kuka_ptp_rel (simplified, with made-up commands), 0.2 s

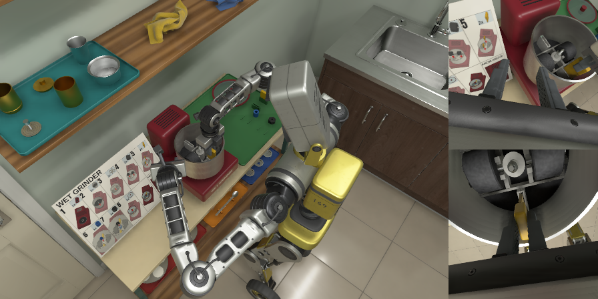R joints 99 4 -92 88 -81 88 89, 392 63 227, 0 0 -100, -8 -100 0, 13. L joints 125 84 -113 123 -74 48 -8, 442 241 325, 55 -54 -64, -70 -71 0, 40. Torso joints 438. Base. Camera -103 670 1348, 33 -47 -82, -81 -58 0

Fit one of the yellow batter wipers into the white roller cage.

R: PTP_REL {A1 -0.50, A2 0.02, A3 -0.44, A4 0.16, A5 -0.49, A6 -0.51, A7 0.08}
R: GRIP(0.0)
